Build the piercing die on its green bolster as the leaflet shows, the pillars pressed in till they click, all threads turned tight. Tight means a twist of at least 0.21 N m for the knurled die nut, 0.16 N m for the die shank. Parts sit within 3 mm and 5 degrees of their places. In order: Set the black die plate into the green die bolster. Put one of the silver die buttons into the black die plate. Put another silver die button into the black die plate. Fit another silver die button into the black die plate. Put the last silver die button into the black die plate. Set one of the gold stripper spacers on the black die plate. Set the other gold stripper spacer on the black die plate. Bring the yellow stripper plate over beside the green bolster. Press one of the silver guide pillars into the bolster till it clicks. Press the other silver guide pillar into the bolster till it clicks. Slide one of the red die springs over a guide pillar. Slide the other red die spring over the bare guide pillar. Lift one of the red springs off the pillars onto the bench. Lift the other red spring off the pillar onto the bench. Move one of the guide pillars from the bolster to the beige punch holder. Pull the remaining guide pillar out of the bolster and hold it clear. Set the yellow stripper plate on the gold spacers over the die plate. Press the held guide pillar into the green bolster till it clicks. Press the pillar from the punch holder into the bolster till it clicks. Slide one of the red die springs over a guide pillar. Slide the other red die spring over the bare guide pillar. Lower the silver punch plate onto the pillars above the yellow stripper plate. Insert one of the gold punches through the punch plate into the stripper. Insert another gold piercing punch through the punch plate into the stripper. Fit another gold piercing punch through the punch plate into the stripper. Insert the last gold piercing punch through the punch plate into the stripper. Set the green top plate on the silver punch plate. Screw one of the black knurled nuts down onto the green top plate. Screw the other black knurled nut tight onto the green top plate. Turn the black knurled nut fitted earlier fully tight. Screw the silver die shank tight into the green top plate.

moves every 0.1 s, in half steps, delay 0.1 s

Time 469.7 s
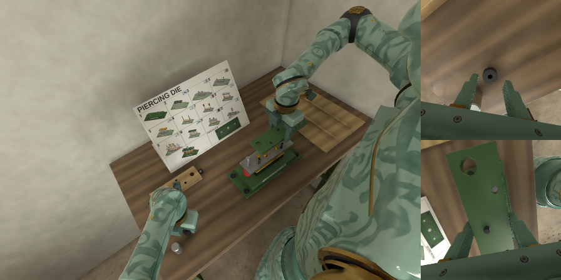C552 R538654365500600501556501417058e593590414 L455686302500600500598500482042e453608233

R482520443
R493514471
hold
hold
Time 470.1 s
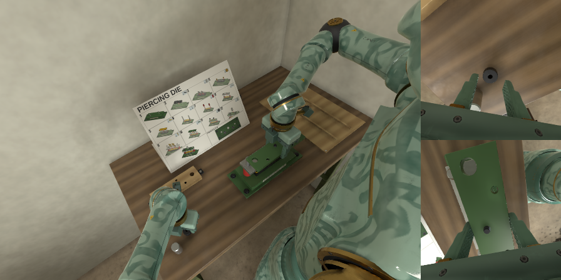C552 R534658354500600500557500418058e580595410 L455686302500600500598500482042e453608233

hold
R482510527
R465524552499498502500
R473518542
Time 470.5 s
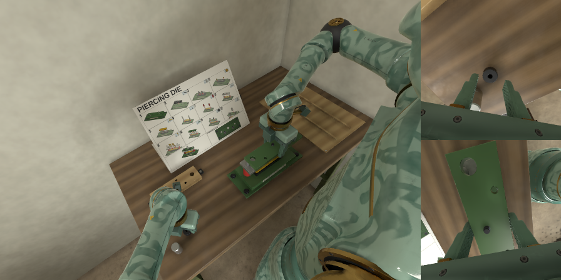C552 R532661358499600500557500418058e581595410 L455686302500600501598500482042e453608233

R491504514
R500500498
R501504498
R502512500
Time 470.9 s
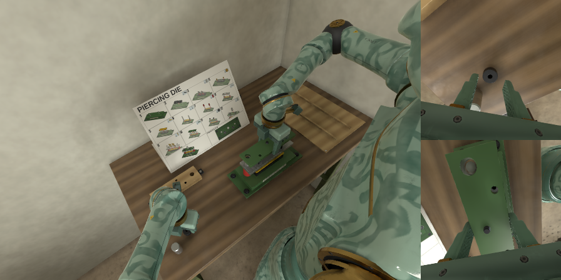C552 R529664362498600499558500418058e582597411 L455686302500600500598500482042e453608233

R502518500
R502520500500500500500
R501518498
R501510498
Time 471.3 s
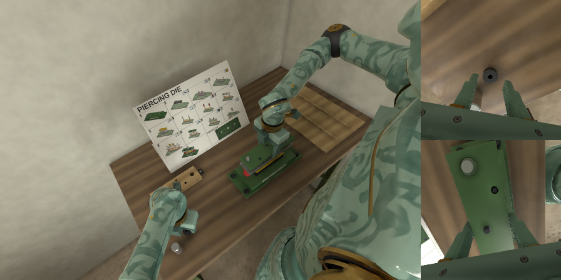C552 R529669362499600499558500418058e582600410 L455686302500600500598500482042e453608233

R500504500
hold
hold
hold
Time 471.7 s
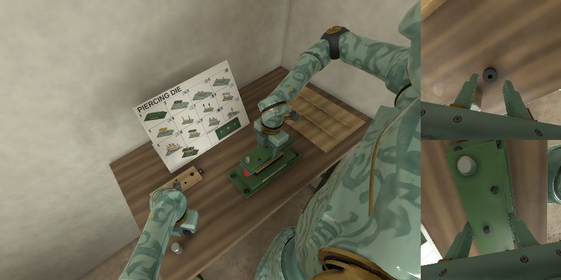C552 R529671362499600500558500418058e582601410 L455686302500600500598500482042e453608233

R502500500500500500510 L500516500
L498532500
L500538500
L500534500
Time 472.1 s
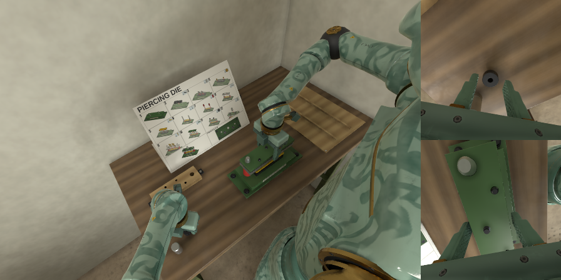C552 R529671362499600500558500418068e582601410 L455691302500600500598500482042e454610234

L500522500
R500496498 L500506500500500500460
R500472500502494500500 L502498500500500500460
R497446505503488497500 L502498500500500500466
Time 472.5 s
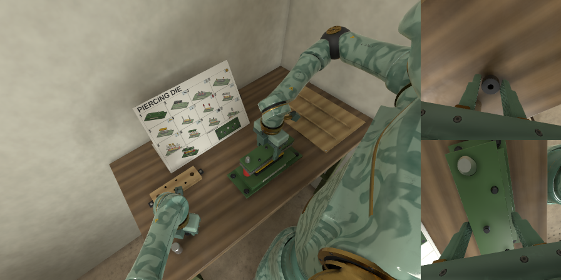C552 R529670362499600500558500419068e582601410 L455695302500600500598500482027e454613235

R486426518505478495500
R475416535506468492500
R470422557508464490500
R470438571510464489500 L500496500
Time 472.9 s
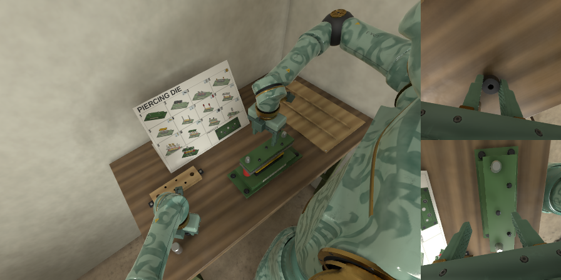C552 R526654367503600504572501431068e580590411 L455695302500600500598500482027e454613235

R477456584510464491500 L505480503500494500500
R488470594511464493500 L513464509500486500500
R501486598511464495500 L528450522500478500500
R509496599513462495500 L545442534500470500500
